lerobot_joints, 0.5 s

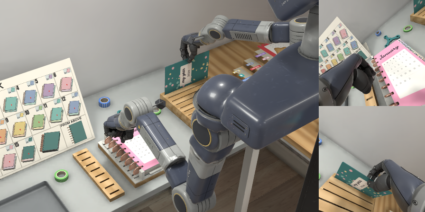R joints 29 75 -96 45 63 -35 30, 733 -251 964, 10 0 -99, 99 -1 10, 3, tips 15 38 124, 24 56 125, 6 56 125, -10 41 66, -21 39 60. L joints -1 15 -3 91 -1 -68 3, 537 176 907, 0 0 -100, -100 0 0, 0, tips 21 -44 80, 17 -48 125, 6 -44 75, -10 -40 66, -22 -38 60. Torso joints 692. Base. Camera -526 851 2049, 62 -48 -62, -59 -81 3
{"right_j1.pos": 29.2, "right_j2.pos": 74.8, "right_j3.pos": -96.2, "right_j4.pos": 44.5, "right_j5.pos": 62.8, "right_j6.pos": -34.9, "right_j7.pos": 30.3, "right_grip.pos": 3, "right_thumb_x.pos": 14.8, "right_thumb_y.pos": 37.6, "right_thumb_z.pos": 124.4, "right_index_x.pos": 23.6, "right_index_y.pos": 55.8, "right_index_z.pos": 125.1, "right_middle_x.pos": 5.9, "right_middle_y.pos": 55.8, "right_middle_z.pos": 124.8, "right_ring_x.pos": -9.8, "right_ring_y.pos": 40.6, "right_ring_z.pos": 65.8, "right_little_x.pos": -21.1, "right_little_y.pos": 38.9, "right_little_z.pos": 59.9, "left_j1.pos": -0.6, "left_j2.pos": 14.8, "left_j3.pos": -2.8, "left_j4.pos": 90.5, "left_j5.pos": -1.3, "left_j6.pos": -68.4, "left_j7.pos": 3.4, "left_grip.pos": 0, "left_thumb_x.pos": 20.9, "left_thumb_y.pos": -44.0, "left_thumb_z.pos": 80.2, "left_index_x.pos": 17.2, "left_index_y.pos": -48.0, "left_index_z.pos": 124.5, "left_middle_x.pos": 6.1, "left_middle_y.pos": -43.8, "left_middle_z.pos": 74.5, "left_ring_x.pos": -10.1, "left_ring_y.pos": -40.4, "left_ring_z.pos": 66.3, "left_little_x.pos": -22.1, "left_little_y.pos": -38.5, "left_little_z.pos": 59.9, "t1.pos": 692.2, "forward.pos": 0.0, "left.pos": 0.0, "turn_left.pos": 0.0}

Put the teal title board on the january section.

{"right_j1.pos": 29.2, "right_j2.pos": 74.5, "right_j3.pos": -96.3, "right_j4.pos": 44.4, "right_j5.pos": 62.5, "right_j6.pos": -34.6, "right_j7.pos": 30.5, "right_grip.pos": 0, "right_thumb_x.pos": 14.8, "right_thumb_y.pos": 42.6, "right_thumb_z.pos": 124.4, "right_index_x.pos": 23.6, "right_index_y.pos": 51.8, "right_index_z.pos": 125.1, "right_middle_x.pos": 5.9, "right_middle_y.pos": 51.8, "right_middle_z.pos": 124.8, "right_ring_x.pos": -9.8, "right_ring_y.pos": 40.7, "right_ring_z.pos": 65.9, "right_little_x.pos": -20.9, "right_little_y.pos": 38.8, "right_little_z.pos": 59.9, "left_j1.pos": -0.6, "left_j2.pos": 14.8, "left_j3.pos": -2.8, "left_j4.pos": 90.5, "left_j5.pos": -1.3, "left_j6.pos": -68.4, "left_j7.pos": 3.4, "left_grip.pos": 0, "left_thumb_x.pos": 20.9, "left_thumb_y.pos": -44.1, "left_thumb_z.pos": 79.9, "left_index_x.pos": 16.9, "left_index_y.pos": -47.7, "left_index_z.pos": 124.8, "left_middle_x.pos": 6.1, "left_middle_y.pos": -43.6, "left_middle_z.pos": 74.8, "left_ring_x.pos": -10.3, "left_ring_y.pos": -40.7, "left_ring_z.pos": 66.4, "left_little_x.pos": -21.8, "left_little_y.pos": -39.3, "left_little_z.pos": 59.7, "t1.pos": 692.2, "forward.pos": 0.0, "left.pos": 0.1, "turn_left.pos": 0.0}
